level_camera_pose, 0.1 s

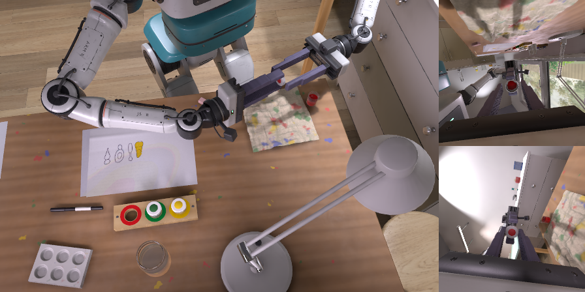R 141 717 585, 85 1 52, 0 100 0, 35. L 158 716 595, -85 -1 -52, 52 0 -85, 51. Base. Camera 1629, -1 88 48, 100 1 0
R535679396585501552500600500035 L539679399415499448552500415051 B500500500

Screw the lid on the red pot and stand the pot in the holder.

R531681394585501552499600499025 L545679403415500448552499415051
